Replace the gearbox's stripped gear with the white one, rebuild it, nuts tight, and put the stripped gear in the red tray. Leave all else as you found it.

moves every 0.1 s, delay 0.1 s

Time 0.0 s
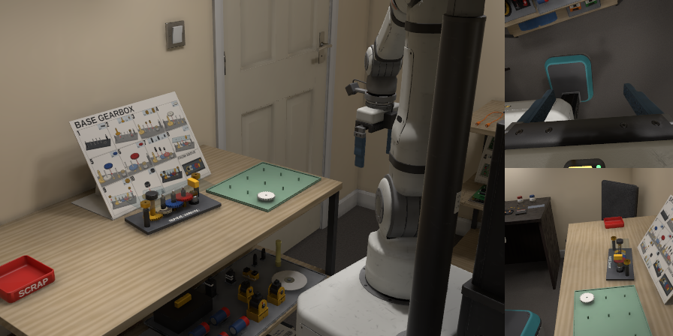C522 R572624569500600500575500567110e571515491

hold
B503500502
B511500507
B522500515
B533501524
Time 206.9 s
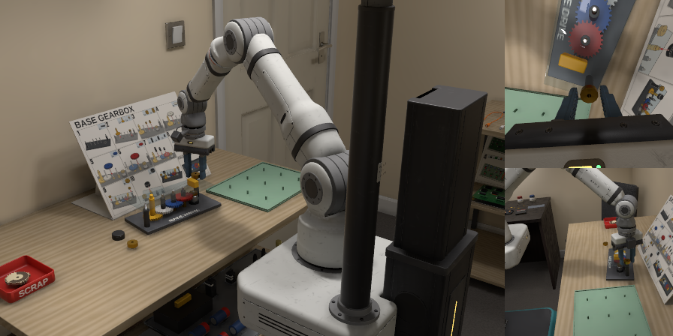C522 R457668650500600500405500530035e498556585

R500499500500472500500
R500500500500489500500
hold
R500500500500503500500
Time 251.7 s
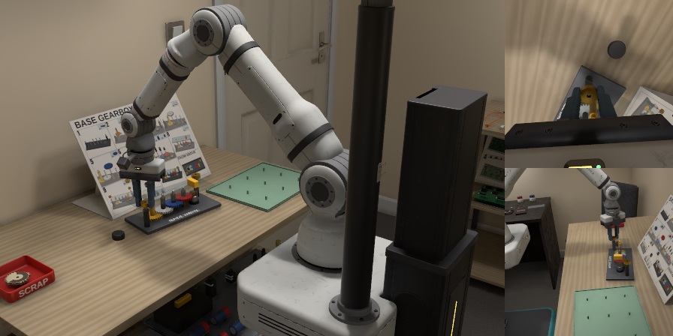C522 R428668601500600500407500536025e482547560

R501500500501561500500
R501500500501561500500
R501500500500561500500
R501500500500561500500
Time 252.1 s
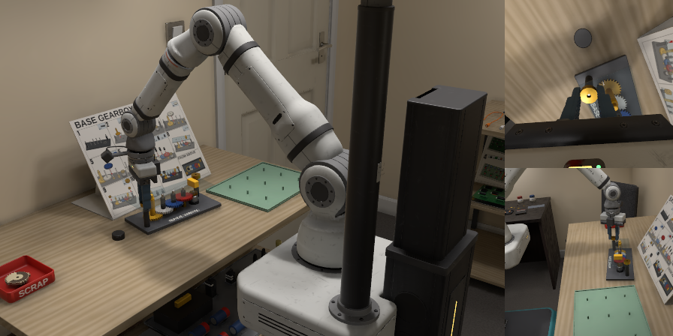C522 R428668601500600500468500595025e482547560

R501500500501562499500
R501500499500562499500
R501500499500561500500
R501500499500561500500
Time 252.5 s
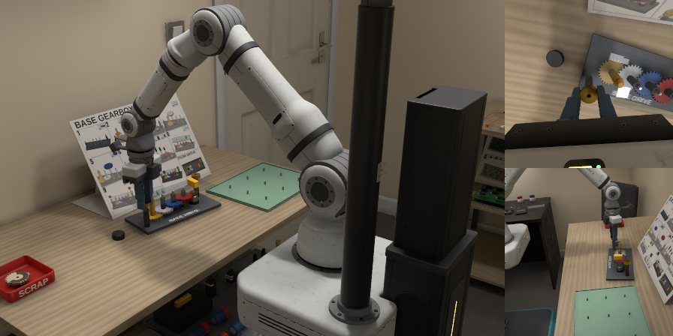C522 R428668602500600500553500585025e482547560

R501500499500561500500
R501500499500561499500
R501500499500561499500
R501500499500561499500
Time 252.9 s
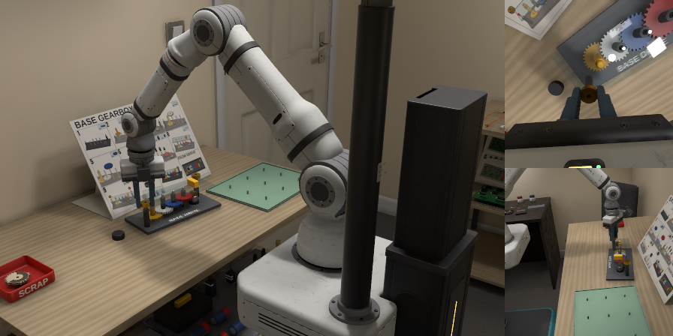C522 R428669602500600500599500514025e482547560

R501500499500561499500
R500500499500561499500
R500500499500561499500
R500500499500561499500
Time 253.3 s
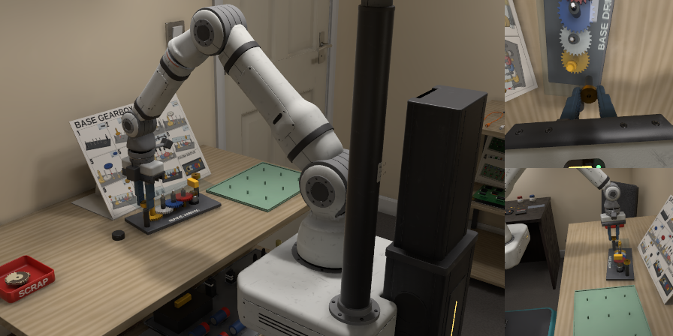C522 R428669602499600500574500432025e482547560

R500500499500561499500
R500500499500560499500
R500500499500555500500
R500500499500547500500
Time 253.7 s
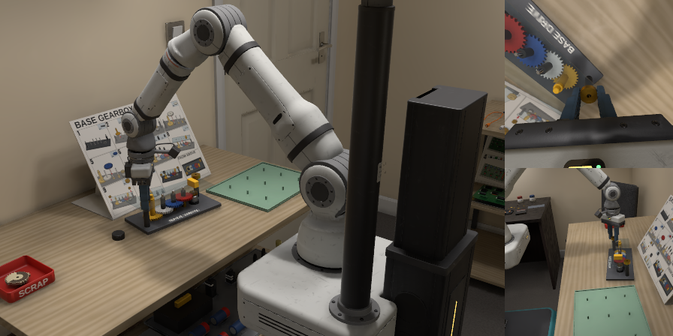C522 R428669602500600500496500400025e482547560

R500500499500529500500
hold
hold
hold
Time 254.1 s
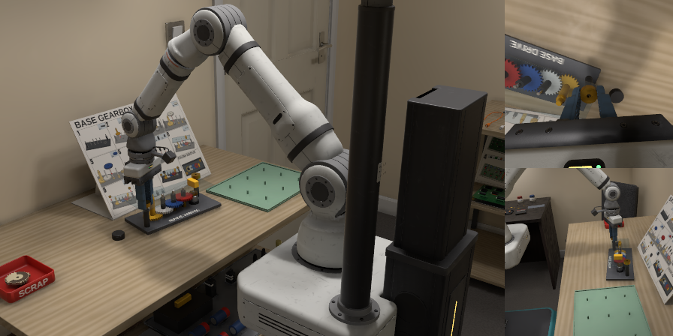C522 R428669601500600500463500407025e482547560

R500500500500500500510
hold
hold
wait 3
R500500500500490500500
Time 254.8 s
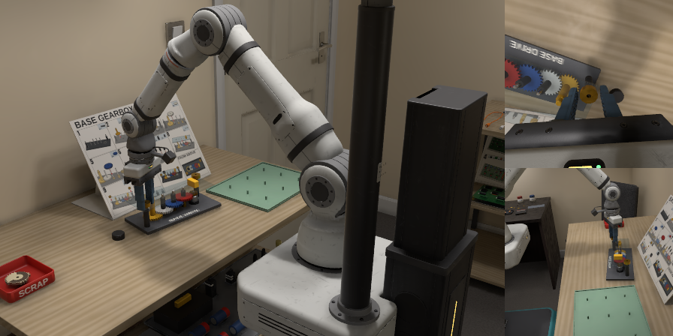C522 R428669601500600500462500407035e482547560

R500500500500474500500
R500499500500459500500
R500499500500450500500
R500500500500445500500
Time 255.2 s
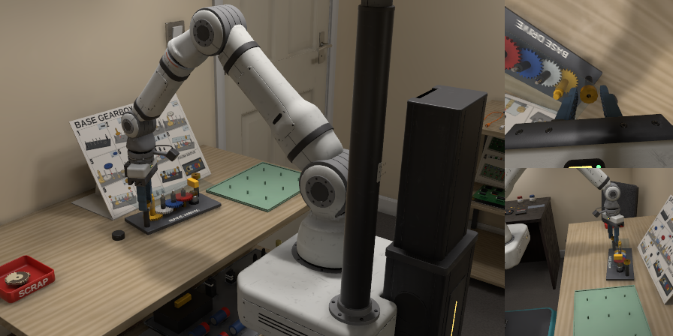C522 R428669601500600500495500400035e482547560

R500500499500443500500
R500500499500443500500
R500499500500443500500
R500500500499443500500
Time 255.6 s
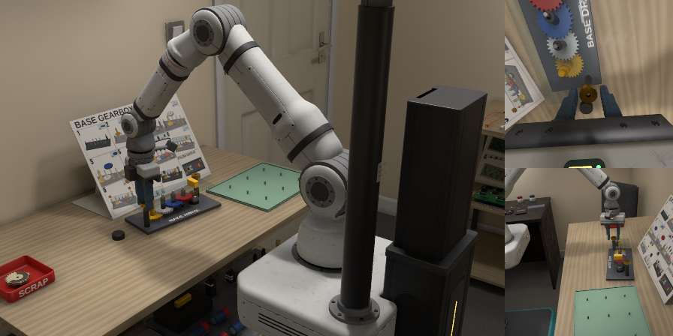C522 R428669601500600500568500427035e482547560

R500500500499443500500
R501500500500443500500
R501499500500443500500
R500499500500444500500
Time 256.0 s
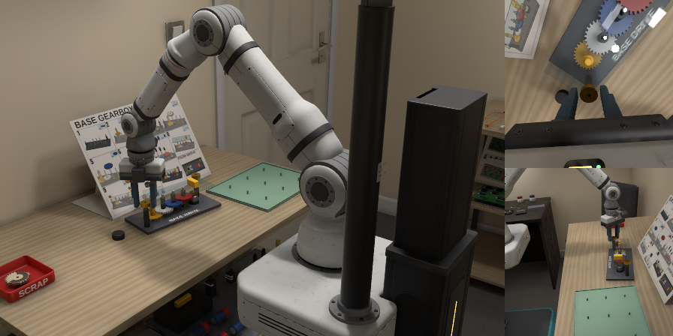C522 R428669601500600500600500500035e482547560

R500500500500444500500
R500500500500443500500
R500500500500443500500
R500500500500443500500
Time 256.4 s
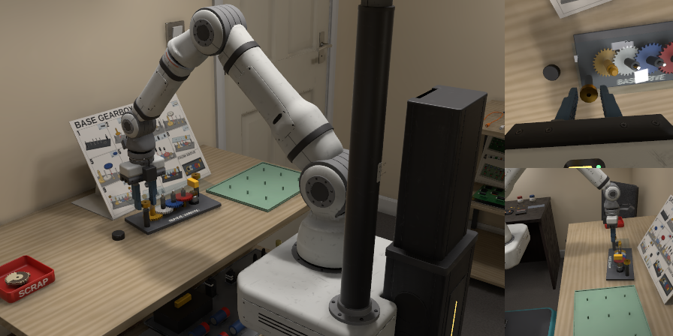C522 R428669601500600500569500573035e482547560

R500500500500443500500
R500499500500443500500
R500499500500443500500
R500500500500443500500
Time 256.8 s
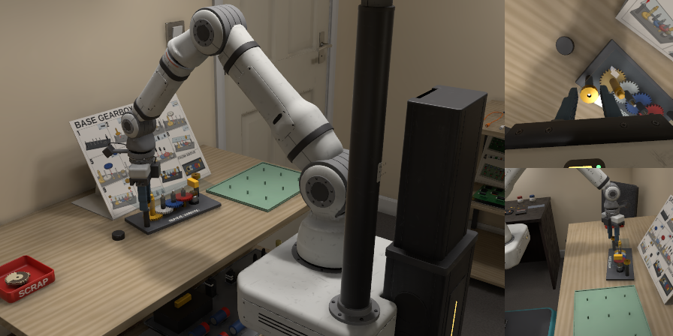C522 R428669601500600500493500600035e482547560

R500500500500443499500
R500500500500446500500
R500500500500452500500
R501500500500465500465
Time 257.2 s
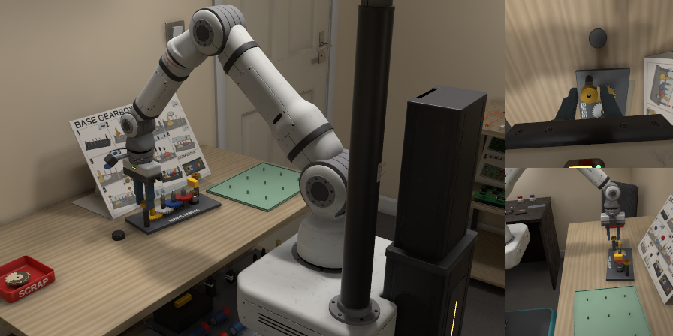C522 R428669601500600500423500564035e482547560

R501500500500483500500
hold
R500499500500500500500
hold
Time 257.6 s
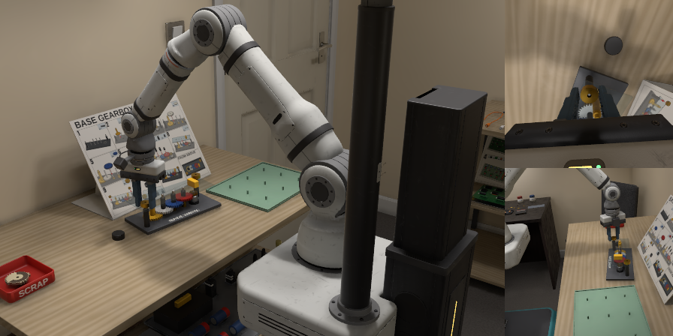C522 R428669602500600500407500537027e482547560

hold
R500499499500510500500
R500499499500527500500
R500499499500542500500
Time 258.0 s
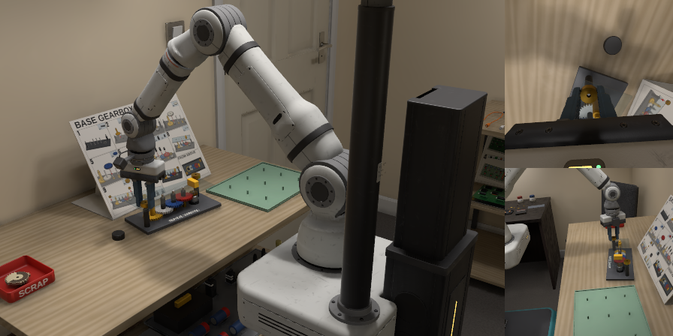C522 R428669602500600500409499542025e482547560

R500499499500552500500
R500499499500558500500
R500499499500560500500
R500499499500560500500
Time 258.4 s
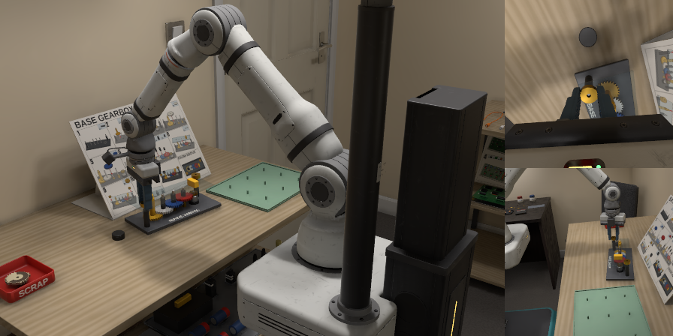C522 R428669602500600500457500590025e482547560

R500499499500559500500
R500499499500559500500
R500499499500560500500
R500499499500560500500
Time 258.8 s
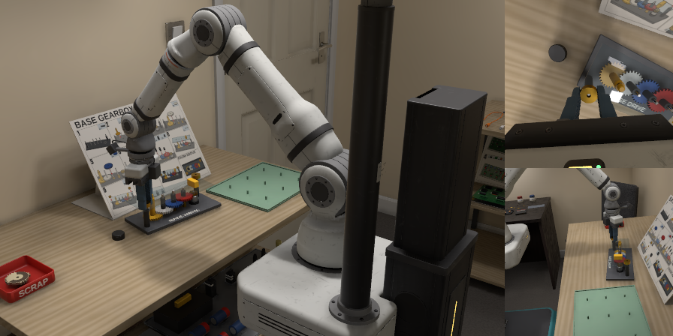C522 R428669602500600500539500592025e482547560

R500499499500559500500
R500499499500559500500
R500499499500560499500
R500499499500556499500
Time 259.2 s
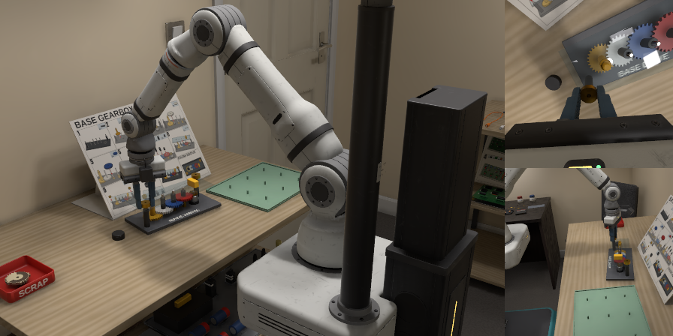C522 R428669601500600500595500531025e482547560

R501499500500550500500
R501499500500541500500
R501499499500530499500
R501499499500525499500
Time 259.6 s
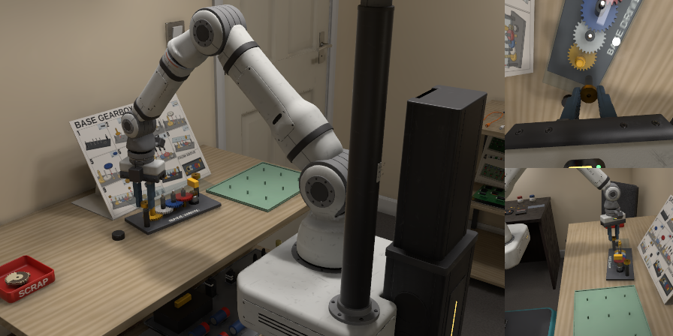C522 R428669601500600500592500461025e482547560

R501499499500527499500
R501499499500528500500
R501499500500525500500
R501499500500518500500
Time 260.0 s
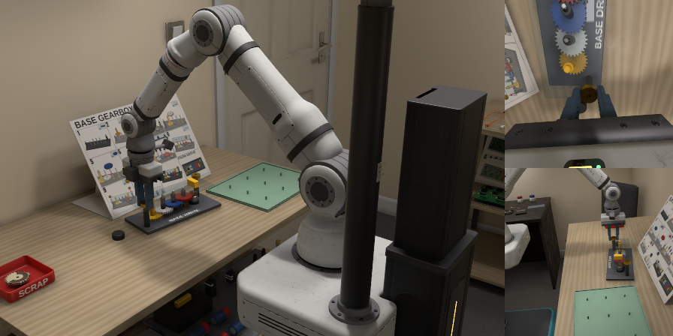C522 R428669601500600500572500431025e482547560

hold
hold
hold
R501499499500502499510
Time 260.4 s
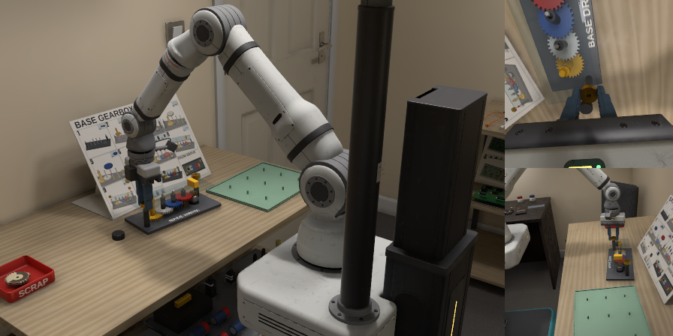C522 R428669602500600500561500421026e482547560

R501499499500502499509
hold
hold
R499498500
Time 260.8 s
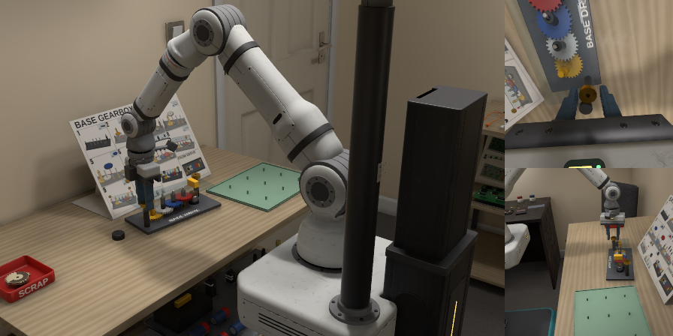C522 R428669601500600500560500420035e482547560

R500493500
R500485500
R500478500
R493483497500499500514
